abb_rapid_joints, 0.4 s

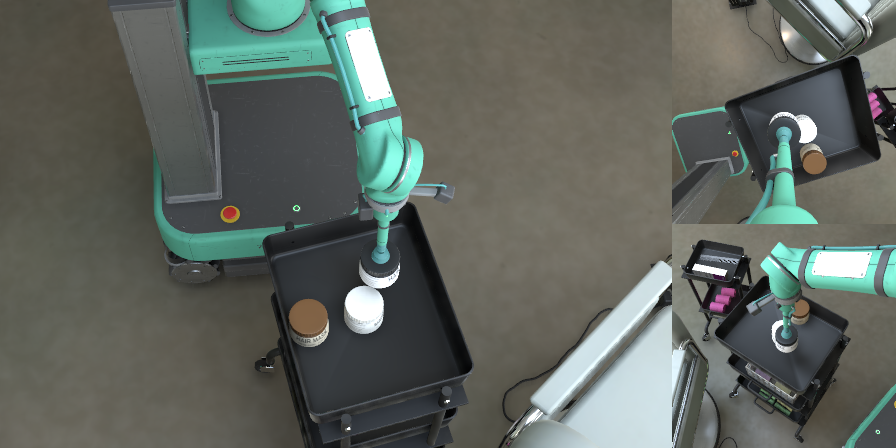R joints 75 32 12 74 -21 74 -96, 218 -606 818, 0 1 -100, 0 -100 -1, 0. Torso joints 432. Camera 68 -1337 2291, 5 48 -88, 100 -10 0
MoveAbsJ [75.4,32.1,12.0,73.5,-20.7,73.9,-95.8], vmax, fine, tool0;
g_MoveTo 0.0;
Set_torso [432.0];

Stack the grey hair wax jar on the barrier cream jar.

MoveAbsJ [78.8,39.7,9.3,65.0,-22.3,78.0,-100.6], vmax, fine, tool0;
